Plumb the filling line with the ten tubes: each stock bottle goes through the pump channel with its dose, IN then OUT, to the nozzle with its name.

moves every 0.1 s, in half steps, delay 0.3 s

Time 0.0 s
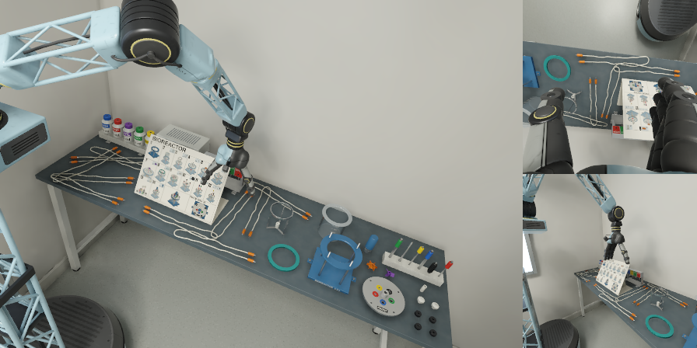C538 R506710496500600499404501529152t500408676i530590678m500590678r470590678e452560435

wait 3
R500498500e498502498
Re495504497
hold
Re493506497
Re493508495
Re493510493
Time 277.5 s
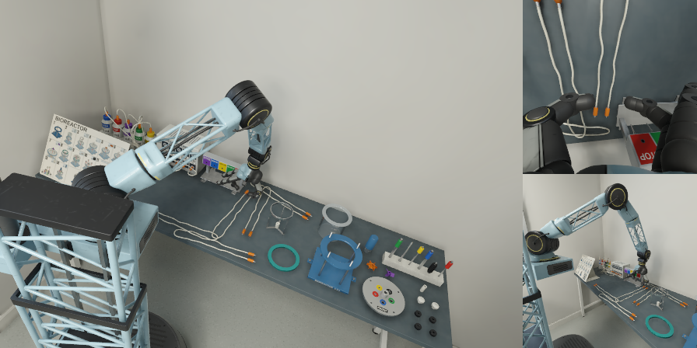C538 R527778562488599505407487535046t500464658i530622659m500533660r470625657e510622488

R494542501497500494500
R492558501496500490500
R492562501496500490500
R492560501497500492500
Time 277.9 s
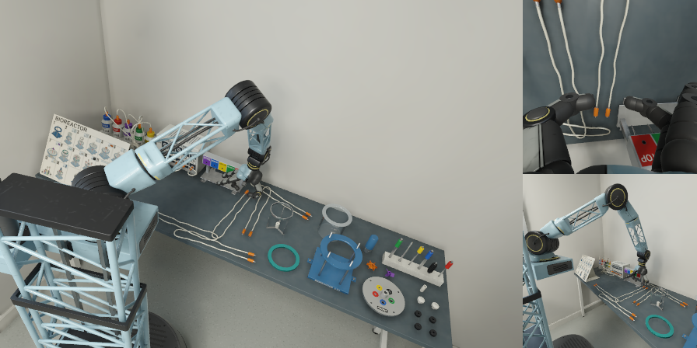C538 R527779561488599505408488536046t500464658i530622659m500533660r470625657e510622489

R496552501
R500538498
R500528498i500502498m500498500
R500518500t500504500m500495500
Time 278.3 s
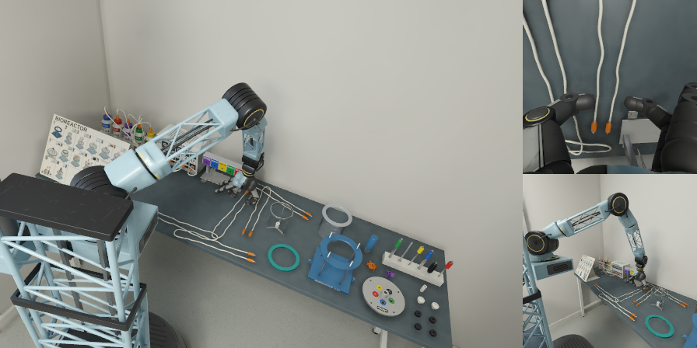C538 R525792562494600502407494536046t500464658i530622659m500533660r470625657e508629498

R500510500
R498506500t500504500i500503497m500495500
R498506500500500500500t500505500m500495500
Rm500495500
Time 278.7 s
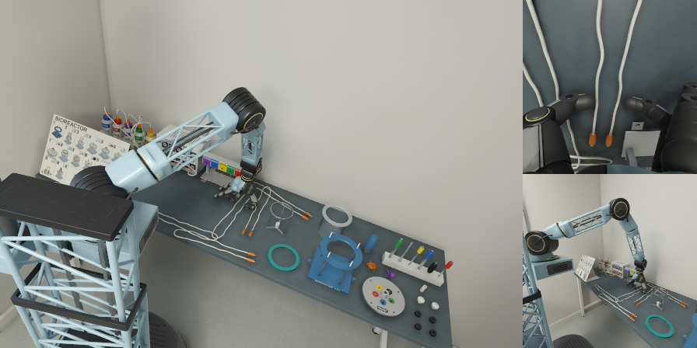C538 R526799562495600502407494536044t500465658i530622660m500532660r470625657e508634501

Rt500504501m500495500
Rt500503501m500495500
Rt500503501m500495500
R498506498t500503501m500495500
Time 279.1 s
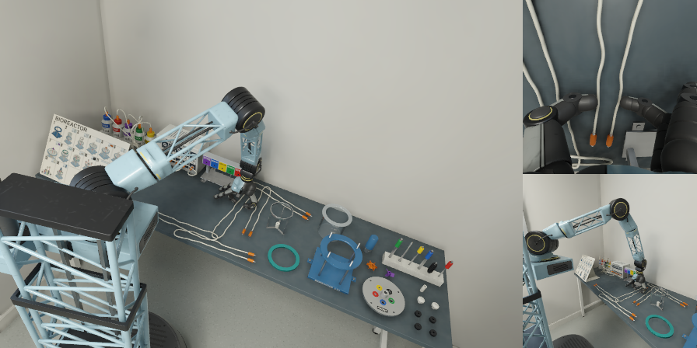C538 R526799562496600502407495536033t500469657i530621660m500526660r470625657e507634501

Rt500503501m500495500
Rt500504501m500495500
Rt500504501m500495500
Rt500504501m500495500
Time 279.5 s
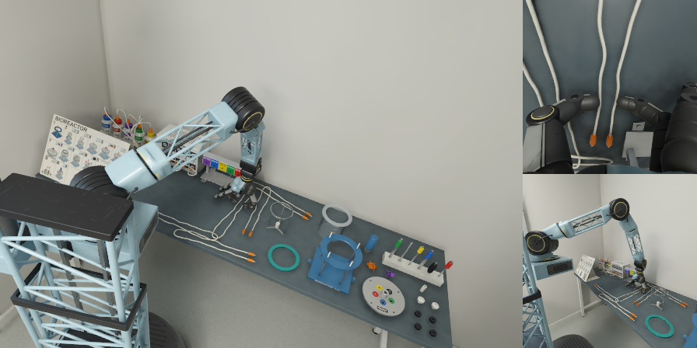C538 R526799562496600502407495536025t500472657i530621660m500521660r470625657e507634501

Rt500504501m500495500
Rt500504501m500495500
Rt500504501m500495500
Rt500504501m500495500
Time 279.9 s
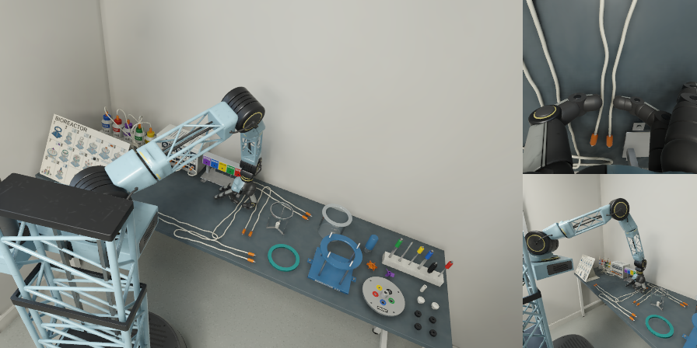C538 R526799562496600502407495536015t500476657i530621660m500514660r470625657e507634501

Rt500504501m500495500
Rt500504501m500495500
Rt500504501m500495500
Rt500502501m500499500
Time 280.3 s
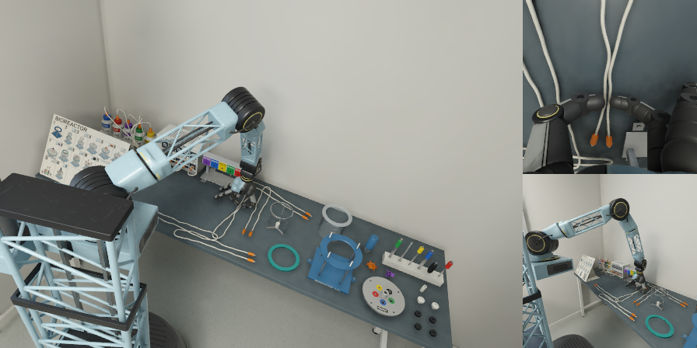C538 R526799562496600502407495536005t500481657i530621660m500509660r470625657e507634501

R498506500t500503499i500503497m500494497r500499501
R498502500t500510494i500500499m500483489r500495504
R498498500t500518489i500497502m500473479r500493506
R498486498t500523485i500495504m500466471r500493506
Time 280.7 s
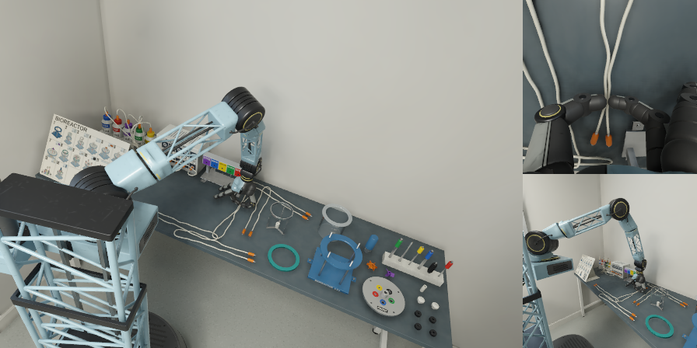C538 R526799562495600502407495536001t500483658i530621660m500507661r470625657e507634501

R497470496i500495504r500492506
R497458492i500496503m500466470r500492506
R494452489t500523484i500497502m500465470r500492506
R488448490500498500500i500497502r500492505
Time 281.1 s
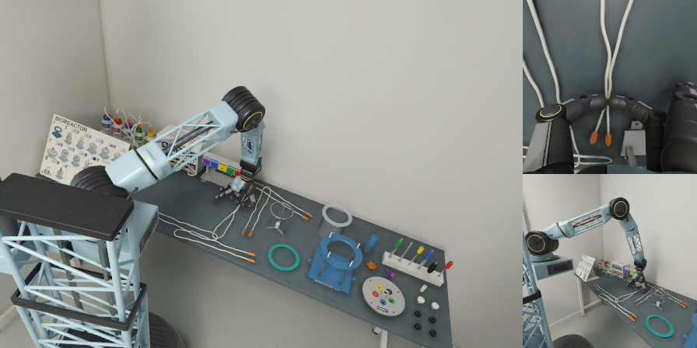C538 R525798562495600502407495536000t500484658i530614666m500506661r470619662e507633501

R483448493500494500500r500492505
R481456495500492500500t500524483i500498501m500464468r500494504
R483466497500494500500r500493504
R491478497i500498501r500495503
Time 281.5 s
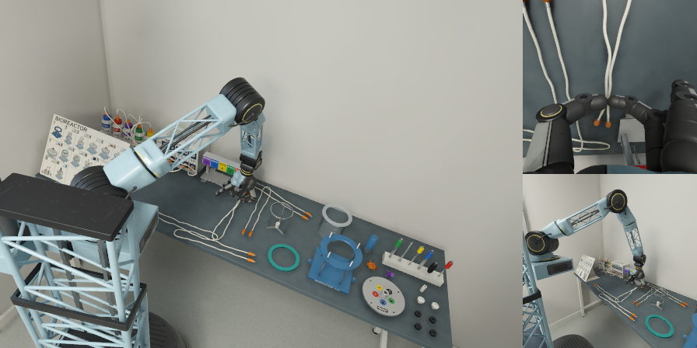C538 R524788560495600502407495536000t500484659i530609670m500506662r470610669e505624497

R496492499498498502500i500496502r500498501
Ri500496502r500498501
Ri500496502
Ri500495502
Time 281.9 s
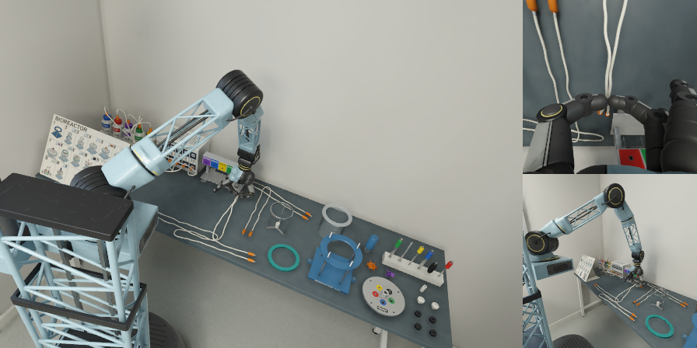C538 R521781559495600502405495532000t500485659i530606671m500506662r470601674e503617495

R494496499502498500500
R479480497502492500500i500495502r500499500
R461466496502482498500i500495502
R444470503502474498500r500498500
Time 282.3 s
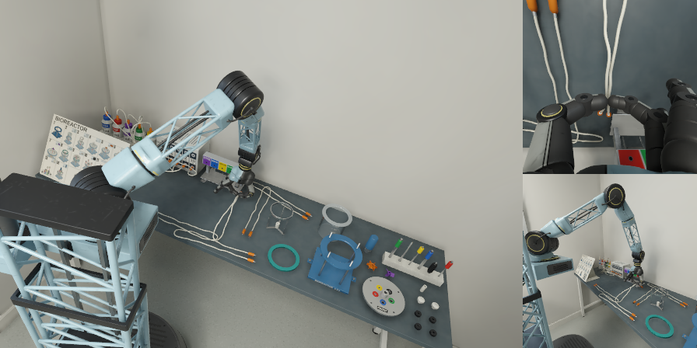C538 R521781559495600502405494531000t500485659i530600674m500506662r470600675e503618494

R433488509502468500500r500497501
R431498511502464500500r500496502
R429502512502464500500r500497501
R426506508502464500500
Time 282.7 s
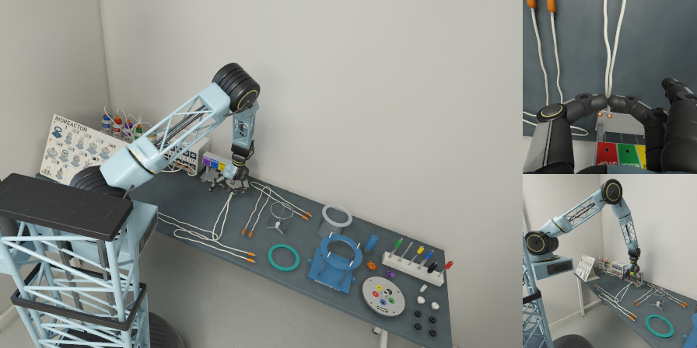C538 R511775559495600502402495517000t500485659i530595676m500506662r470598675e500612493

R426512506502466500500
R430516503502466500500
R427518502502464500500
R425522498502464500500
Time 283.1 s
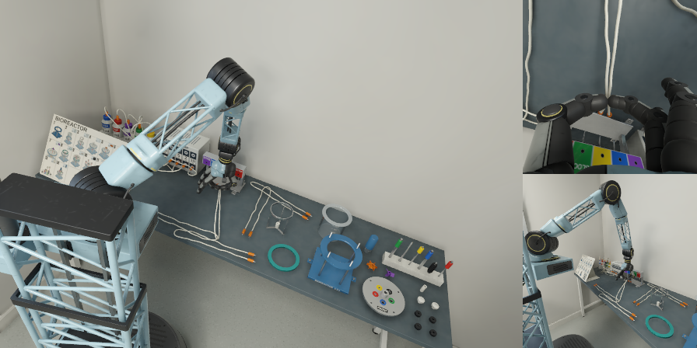C538 R498776561495600503400496493000t500485659i530595676m500506662r470594676e495610497

R424528492502466500500
R423536490502466500500
R427542488502466500500
R437548488500472500500
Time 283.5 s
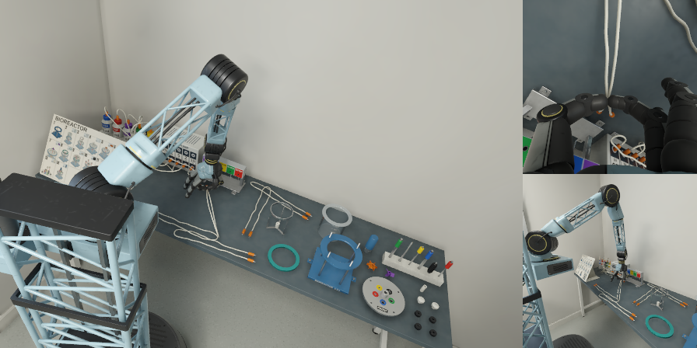C538 R480781561495600503407497464000t500485659i530595676m500506662r470594676e490611503

R454550489500480500500
R474550492500488500500
R491542495
R498524500
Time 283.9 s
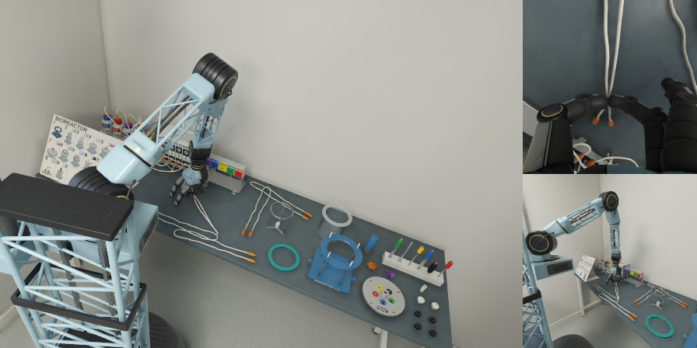C538 R467789559495600502416497446000t500485659i530595676m500506662r470594676e482615513

Rt500524482
hold
hold
R500502500
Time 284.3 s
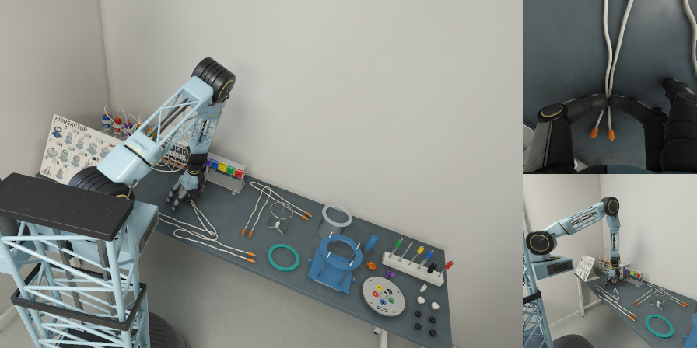C538 R463797558494600501419496441000t500485659i530596675m500506662r470594676e481620518

R500500500502500500500t500519486i500503499m500472475r500506498
R500494500t500505494i500510495m500493490r500515492
R500486500502500498500t500492499i500518490m500513497r500521488
R500468502t500489500i500524484m500517498r500521486
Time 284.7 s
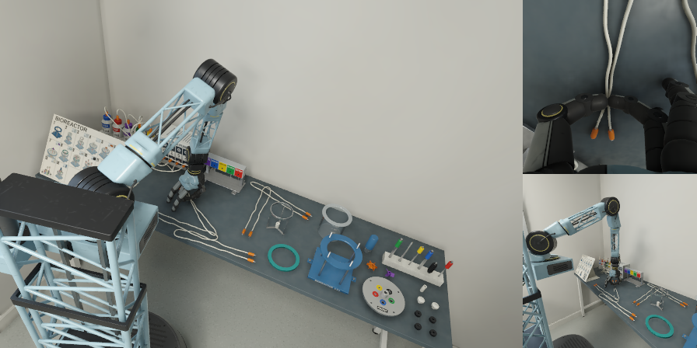C538 R463797558493600501419495442000t500485659i530596676m500506662r470594676e482621518

R500450502t500487501i500519487m500518500r500515489
R502438500t500493500i500512491m500510501r500511491
R502436498t500497500i500506495m500503501r500506495
R500460500i500502498m500499500
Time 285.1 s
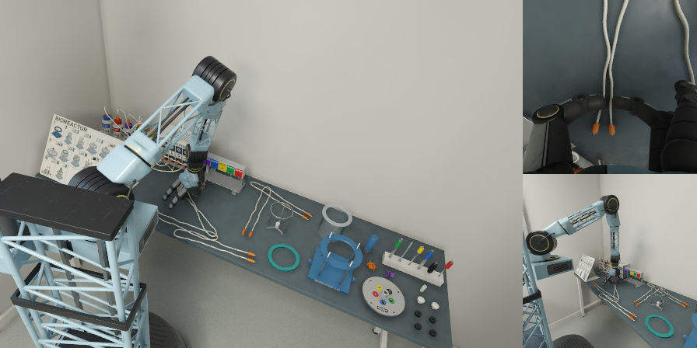C538 R463794559494600501419496441011t500481657i530612667m500515659r470614665e482618516

R500486500
hold
hold
R491498520498498500500t500502500m500498500
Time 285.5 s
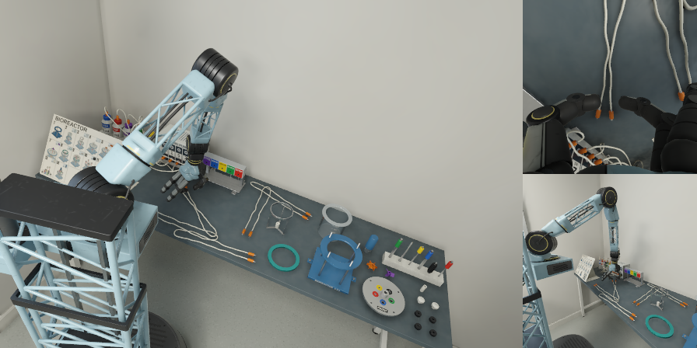C538 R463782558495600501419496442027t500474658i530624657m500524660r470624657e482610509

R485498543496498501500t500505500m500495500
R478498564494498501500t500505500
R475496569494496501500t500504500m500496500
R480498562496496499500t500499500m500499500
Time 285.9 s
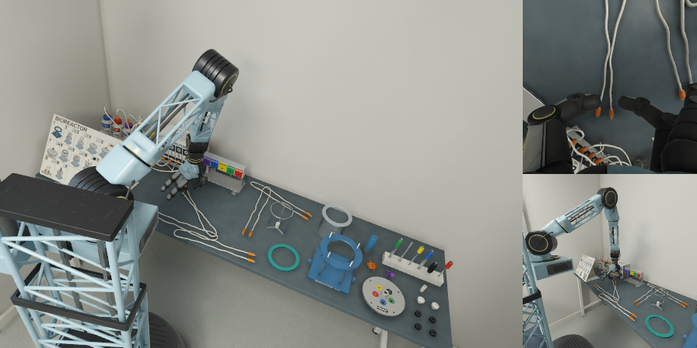C538 R463782560494600501419496441026t500474658i530625657m500523660r470625657e482610509

R483504547498498498500t500504497i500497503m500492496r500497503
R490504526t500499500i500501500m500499500r500501500
R497500509500500500500t500501499i500499500m500498499r500501500
Rt500507497i500498502m500490496r500498502
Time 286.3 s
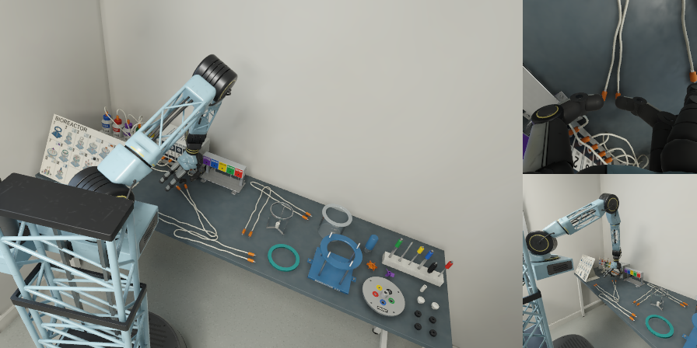C538 R458782574494600496421493439018t500478658i530625657m500519660r470625657e482617515

Rt500501501i500501499m500502501r500500499
R500504500i500505496r500501499
R500516500500498500500t500498502i500504496
R500532500500496500500i500502498
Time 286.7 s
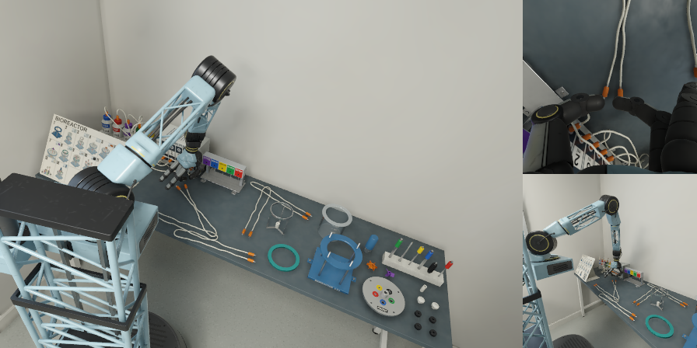C538 R457782577494600496421493439011t500480657i530621660m500514658r470624658e481618517

R500546500500494500500r500504496
R498552498
R498548498
R498540500502498500500r500504496
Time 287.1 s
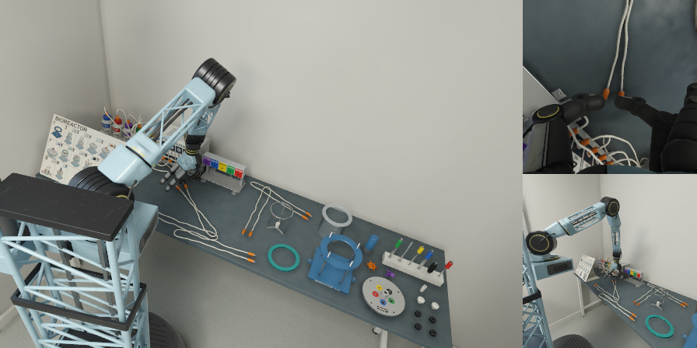C538 R457785577494600495422493438014t500480658i530625657m500517660r470622659e481621518

R502532500r500503497
R500524500t500502500m500499500
R498516500t500505500m500496500
R498510500
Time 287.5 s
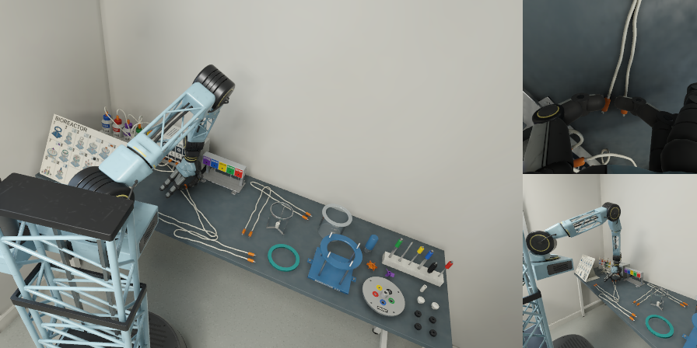C538 R457795577494600495423493436014t500480658i530625657m500518660r470622660e481628523

Rt500504500m500496500
R500504498t500503500m500496500
Rt500503501m500496501
Rm500496501
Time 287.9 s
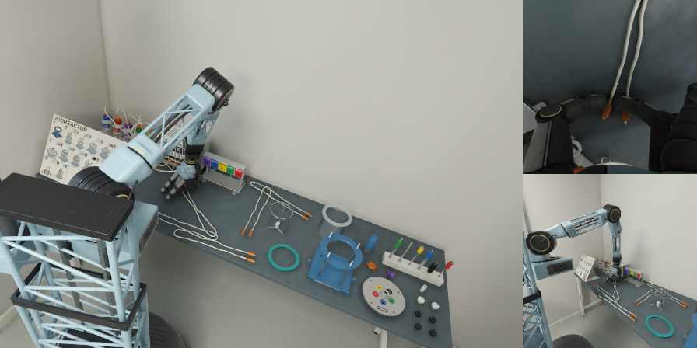C538 R457799577494600496424493436008t500484657i530625657m500515660r470621660e481631524

Rt500503500m500495500
R500504498t500501499i500499501m500497498r500503497
Rt500503498i500494505m500493496r500500499
Ri500493506m500495497r500499501
